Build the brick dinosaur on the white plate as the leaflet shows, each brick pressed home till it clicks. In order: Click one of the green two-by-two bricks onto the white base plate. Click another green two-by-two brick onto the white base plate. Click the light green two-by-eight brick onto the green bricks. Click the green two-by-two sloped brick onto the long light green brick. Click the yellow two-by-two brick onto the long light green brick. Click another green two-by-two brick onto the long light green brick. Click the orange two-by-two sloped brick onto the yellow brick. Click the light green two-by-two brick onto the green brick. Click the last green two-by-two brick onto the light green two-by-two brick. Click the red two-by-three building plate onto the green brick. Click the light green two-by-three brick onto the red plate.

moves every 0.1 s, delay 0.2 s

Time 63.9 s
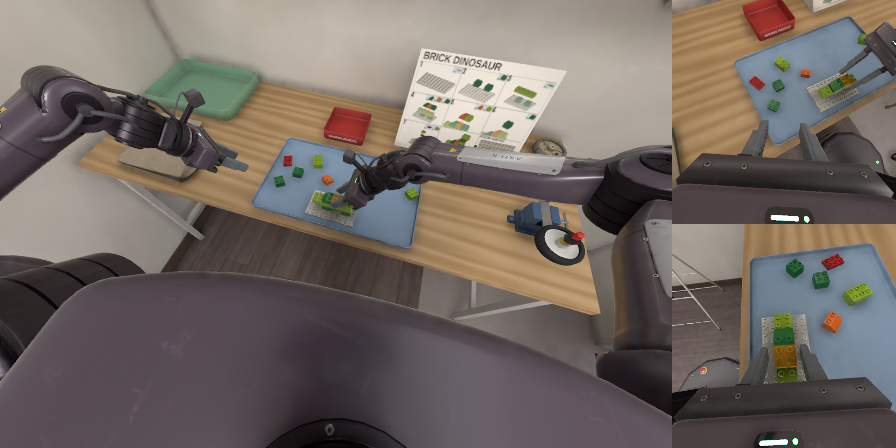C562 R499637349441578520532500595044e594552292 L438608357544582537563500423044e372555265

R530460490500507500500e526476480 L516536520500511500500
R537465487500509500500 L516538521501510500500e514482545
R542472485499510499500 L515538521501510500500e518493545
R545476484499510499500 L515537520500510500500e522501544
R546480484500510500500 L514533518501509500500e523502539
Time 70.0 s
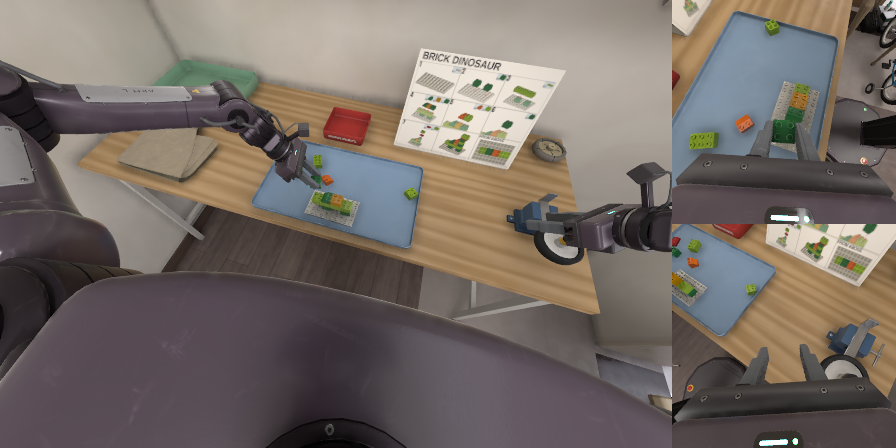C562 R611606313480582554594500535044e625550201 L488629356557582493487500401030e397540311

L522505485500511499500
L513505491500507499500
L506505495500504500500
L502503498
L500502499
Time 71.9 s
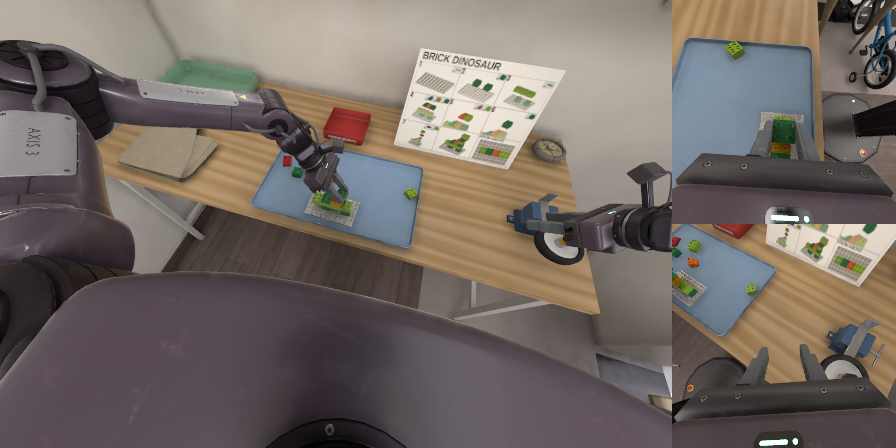C562 R611606313480582554594500535044e625550201 L506633347554582481468500405030e410541321

L502514498
L498512500
L497509500
L496505499
L496503499
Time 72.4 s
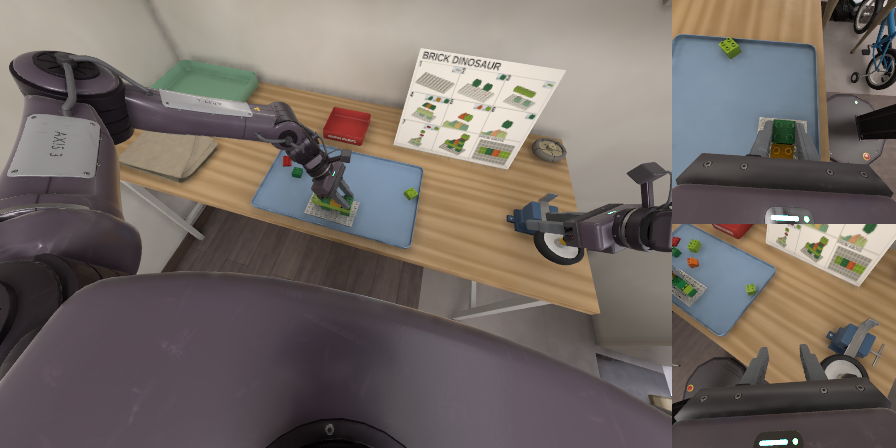C562 R611606313480582554594500535044e625550200 L509640346555582481468500405030e414544323

L496503500
L498502502
L498504501
L498506500
L497510500
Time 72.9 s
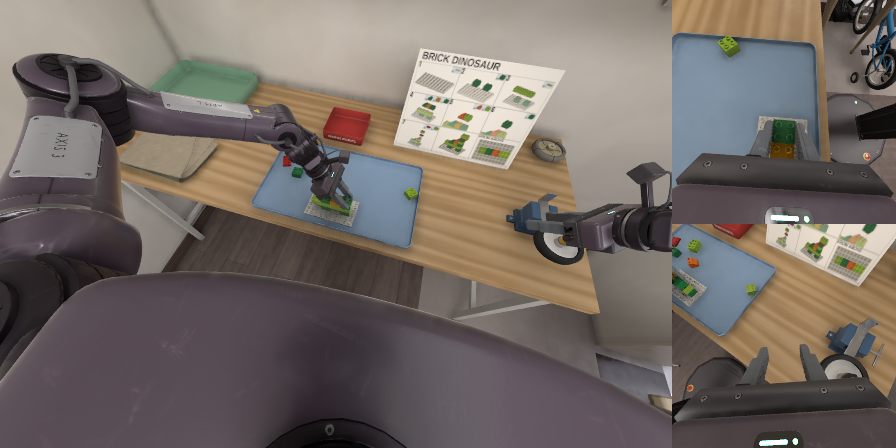C562 R611606313480582554594500535044e625550201 L508640347555581481468500405030e414545323

L497513500501500501500
hold
L497512499
hold
hold
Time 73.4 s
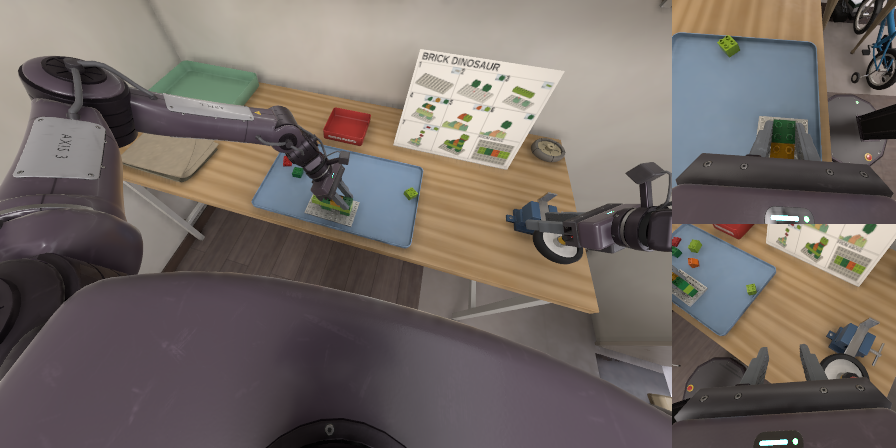C562 R611606313480582554594500535044e625550202 L509641348555581481467501405030e415546324

L498506499e503499502
L498501499500499501514e501496501
L499500499
hold
hold
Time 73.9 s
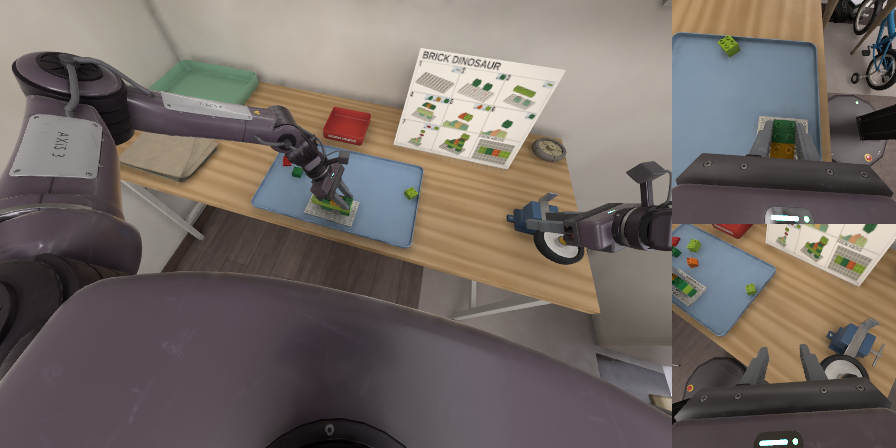C562 R611606313480582554594500535044e625550201 L508640346556581481468500405030e414545323

hold
L499499500
L499497500
L498490501
L497482504501498501500
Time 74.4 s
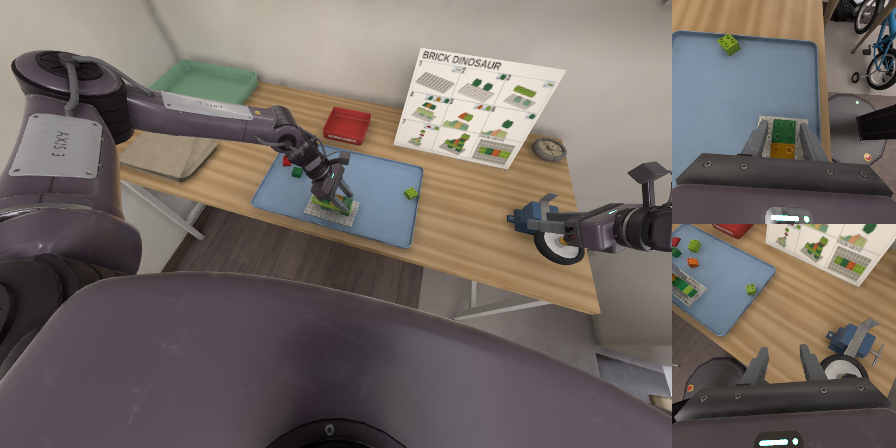C562 R611606313480582554594500535044e624550201 L508641346555582482468500405044e414544323

L493482512501489504500
L488486522502480507504
L485493528501476509500
L484498531500475510500
L483504533500475510500
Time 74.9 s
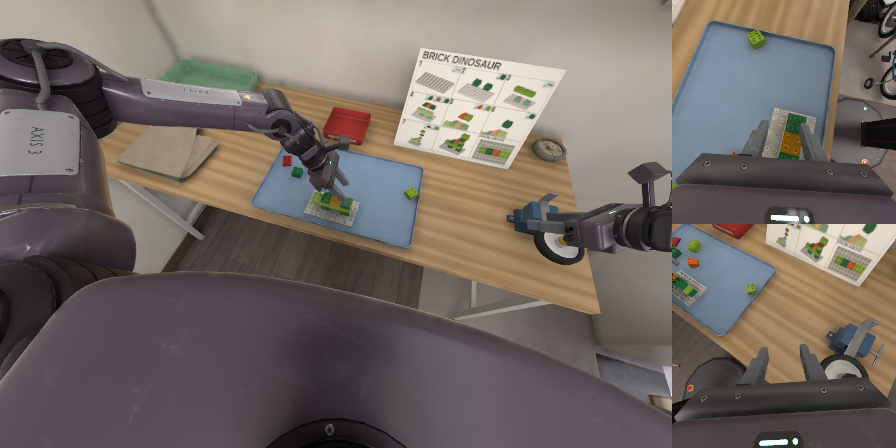C562 R611606313480582554594500535044e625550201 L505633354551586495488501401044e411541321

L483508532499476510500
L483511530498476509500
L483512528497475509500
L485513523497478508500
L489512517497482507500
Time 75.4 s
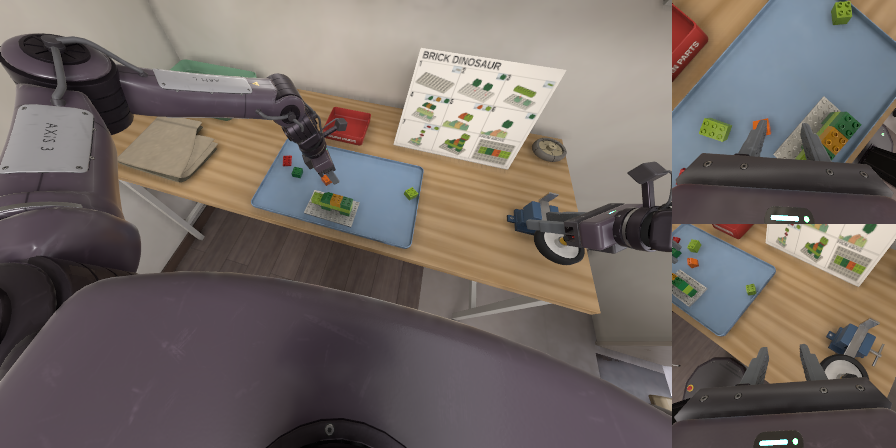C562 R611606313480582554594500535044e624550201 L496637371532594512535500406048e416540324

L492510511498487505500
L495506506499492503500
L497504501499496501500
L498502499
L499501499
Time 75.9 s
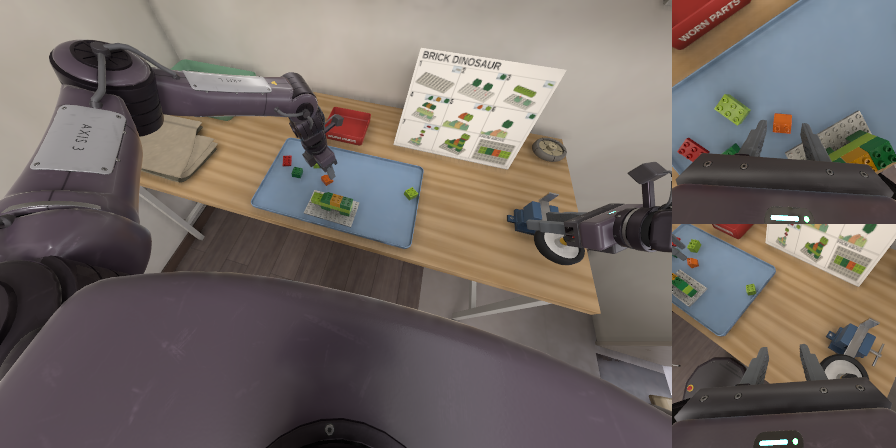C562 R611606313480582554594500535044e624550200 L492643379519597514558500419048e424543327

hold
hold
hold
L498510500501502500500
L497521500501503500500
L498523500500503500500
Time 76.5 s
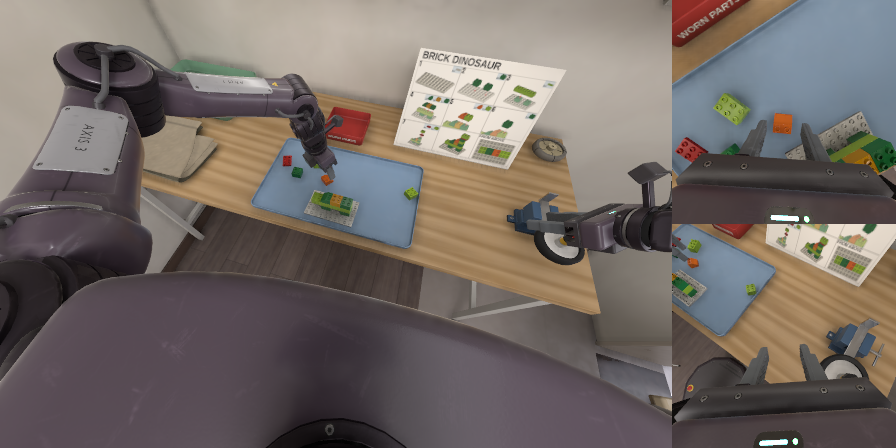C562 R611606313480582554594500535044e624550200 L492644379520597514558500419048e425544327

L499518500500501500460
L499510499500500500460
L499503499500500499460
hold
L499499499500500500460
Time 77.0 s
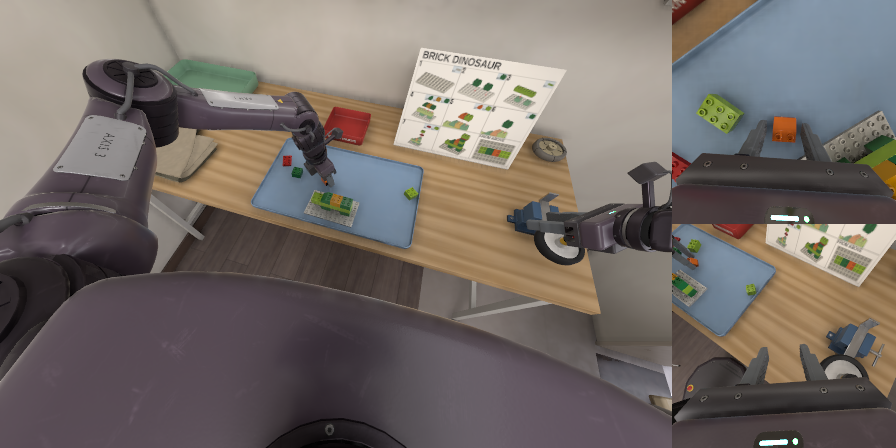C562 R611606313480582554594500535044e624550200 L492653379520597514556500417048e427549327

L499500499500500500469
hold
hold
hold
L499488499e501492501
L499477497500498500500e497485501
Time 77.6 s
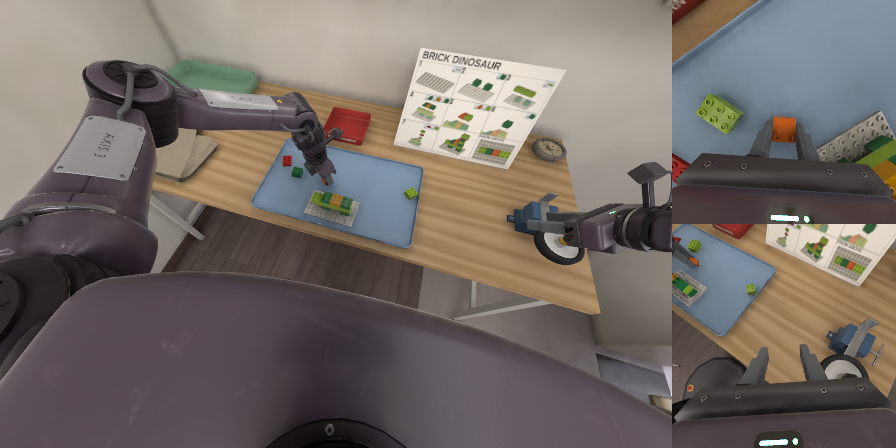C562 R611606313480582554594500535044e624550200 L492653379520597514556500417031e427549327

L501470495500489500500
L502471492500480500500
L503476490500475500500
L503482488500473500500
L503486487500472500500
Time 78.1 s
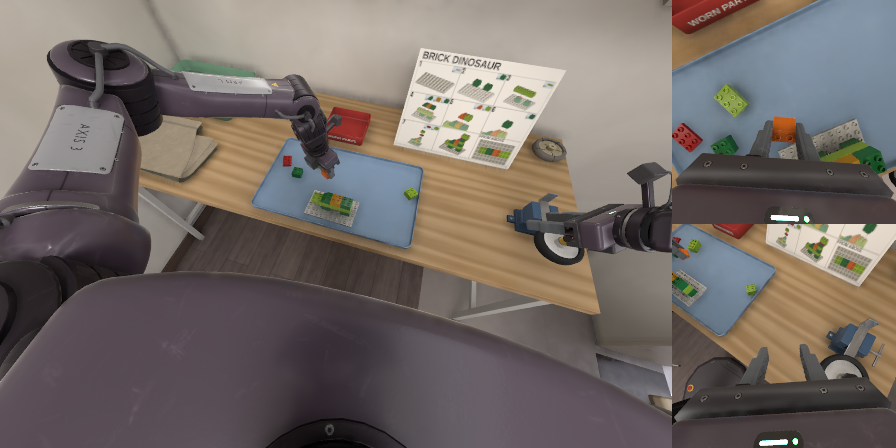C562 R611606313480582554594500535044e624550200 L493641377517597518572500431031e424543327

L503488486500472500500
L504491485500472500500
L504493485500472500500
L504494485500472500500
L504494484500472500500e518499504
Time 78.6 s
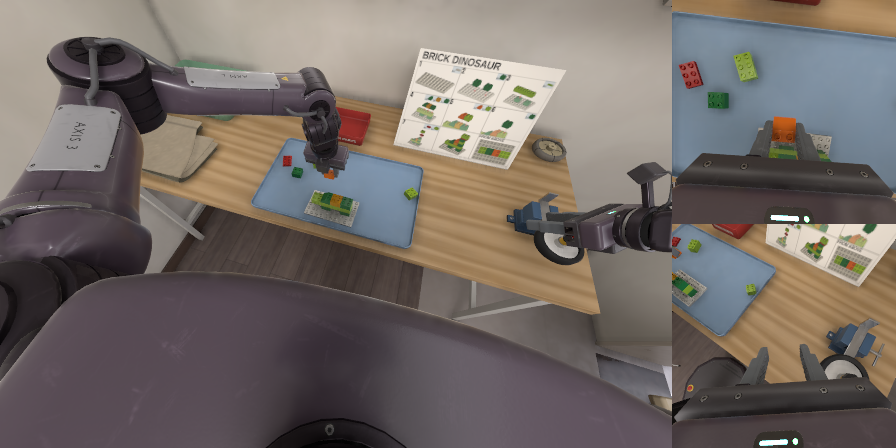C562 R611606313480582554594500535044e624550200 L495634370506597524597500477031e425543327

L504495484499472500500e522492504
L504496484499472500500e524485503
L504497484500472500500e527481502
L504498484500472500500e529481501
L503499484500472500500e529481499
